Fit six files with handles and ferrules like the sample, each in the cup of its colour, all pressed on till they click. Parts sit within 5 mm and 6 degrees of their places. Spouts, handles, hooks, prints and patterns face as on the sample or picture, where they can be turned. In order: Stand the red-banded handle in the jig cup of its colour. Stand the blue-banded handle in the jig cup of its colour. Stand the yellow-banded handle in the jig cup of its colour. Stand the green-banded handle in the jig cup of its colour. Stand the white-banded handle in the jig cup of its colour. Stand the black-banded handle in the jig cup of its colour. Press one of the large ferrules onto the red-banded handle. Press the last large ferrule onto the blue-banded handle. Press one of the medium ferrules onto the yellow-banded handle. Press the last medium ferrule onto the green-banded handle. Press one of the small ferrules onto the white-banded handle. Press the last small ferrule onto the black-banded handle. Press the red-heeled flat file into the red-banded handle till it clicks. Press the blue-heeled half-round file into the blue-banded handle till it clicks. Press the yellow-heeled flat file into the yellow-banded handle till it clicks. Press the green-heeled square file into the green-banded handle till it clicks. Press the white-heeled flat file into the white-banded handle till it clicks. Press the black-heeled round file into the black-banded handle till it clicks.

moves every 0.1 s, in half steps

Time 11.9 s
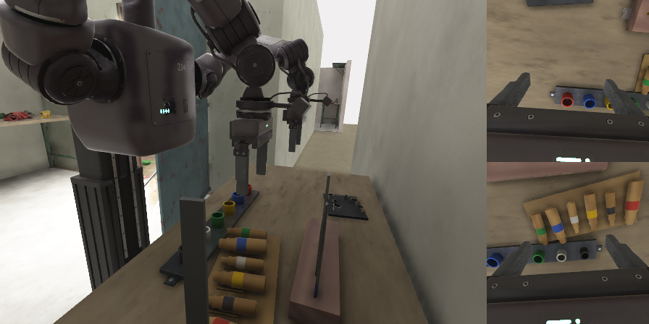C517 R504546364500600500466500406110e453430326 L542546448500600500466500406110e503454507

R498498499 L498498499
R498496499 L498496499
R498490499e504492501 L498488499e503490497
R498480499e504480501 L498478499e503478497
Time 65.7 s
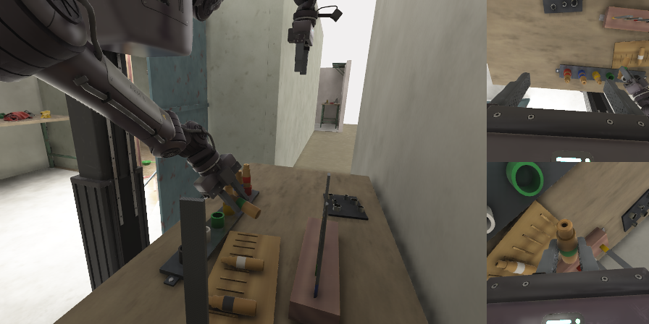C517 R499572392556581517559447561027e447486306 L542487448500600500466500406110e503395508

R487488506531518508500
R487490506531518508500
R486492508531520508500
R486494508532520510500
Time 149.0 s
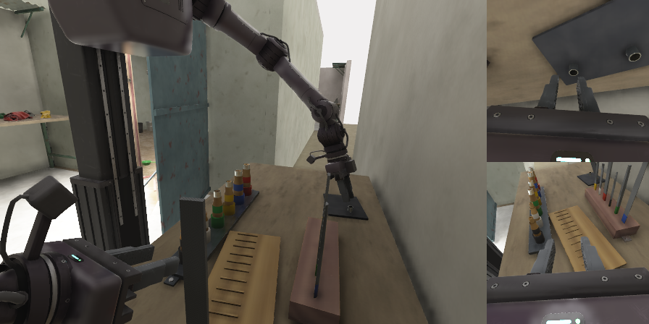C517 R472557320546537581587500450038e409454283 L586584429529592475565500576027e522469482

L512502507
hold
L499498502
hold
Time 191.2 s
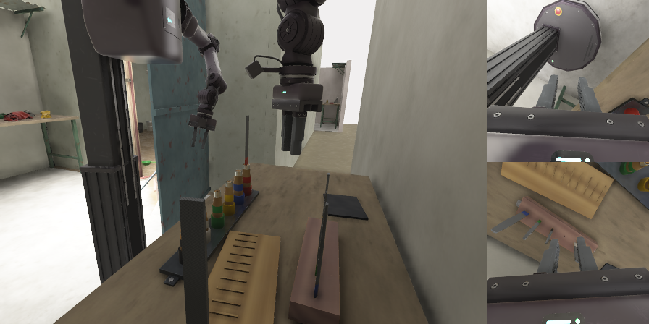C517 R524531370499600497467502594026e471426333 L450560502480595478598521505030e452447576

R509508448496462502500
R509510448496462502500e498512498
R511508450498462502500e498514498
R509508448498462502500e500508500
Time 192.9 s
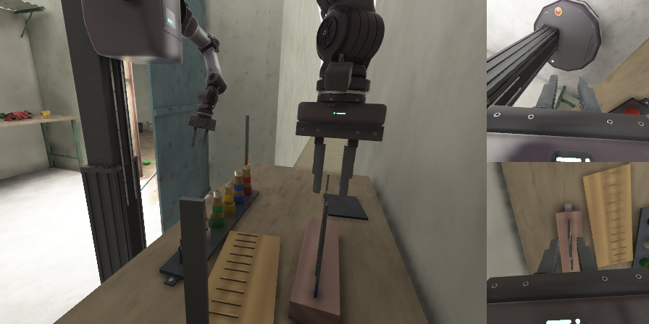C517 R532538334497599490406500533026e471431332 L450560502480595478598521505030e452447577

R496500502
R496512504
R496524504
R498532502
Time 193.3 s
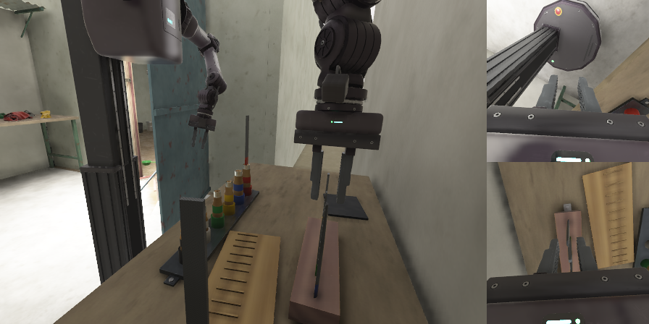C517 R532541335497599490406500533026e471433332 L450560502480595478598521505030e452447577

R498532502
R498528502
R498520500
R498512502
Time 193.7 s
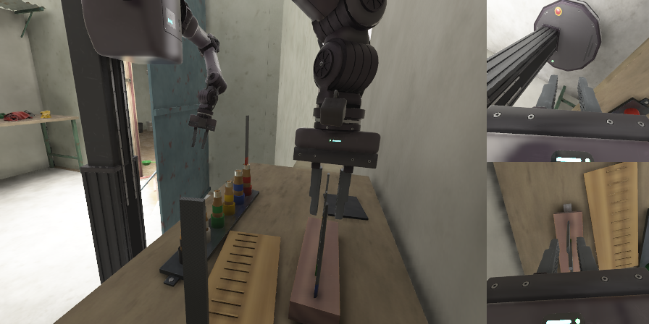C517 R532547335497599490406500533026e473436334 L450560502480595478598521505030e452447577

R496508502
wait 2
R498498500500500500474
hold
R498498500
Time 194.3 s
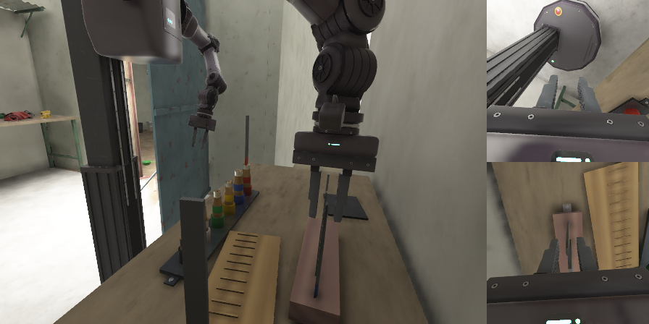C517 R532548335496599490406500533026e473436334 L450560502480595478598521505030e452447577

hold
hold
hold
hold
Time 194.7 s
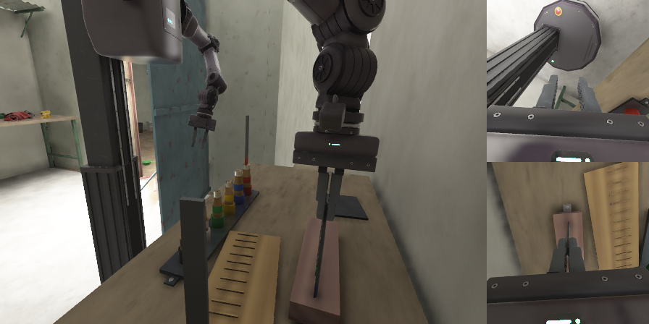C517 R532548335497599490406500533003e473436334 L450560502480595478598521505030e452447577

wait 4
R498498502
R498496504
hold
hold
R498484502
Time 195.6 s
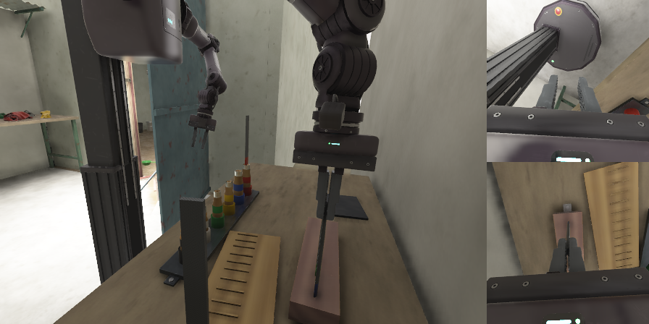C517 R532548335496599490406500533003e473436334 L450560502480595478598521505030e452447577

R498470502
R498450502
R496436506
R492436518
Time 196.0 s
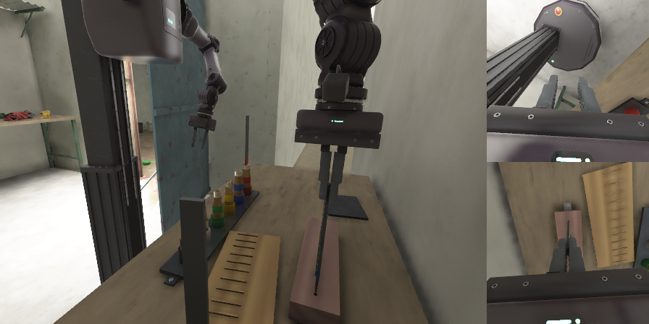C517 R532538336497599490406500533003e471432332 L450560502480595478598521505030e452447577

R485446536
R477460560
R470470581
R466476595
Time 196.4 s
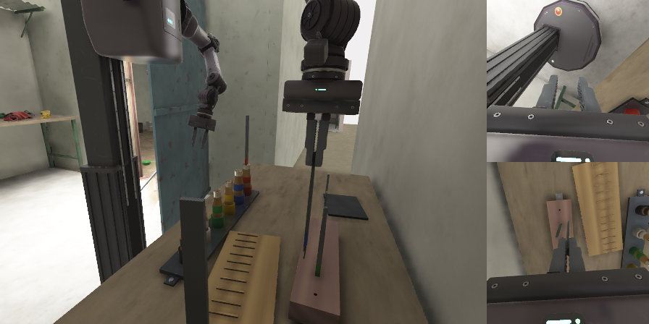C517 R528530345497599490406500533003e468428330 L450560502480595478598521505030e452447577

R462482601e514488510
R462482603
R462482603
R462484603
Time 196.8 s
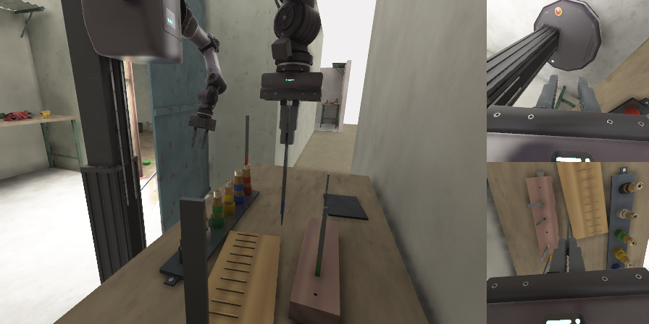C517 R520525370497599490406500533003e472426333 L450560502480595478598521505030e452447577

R462484603e539486533
R462482601e545472545
R462482603e549466555
R460482601e549470561
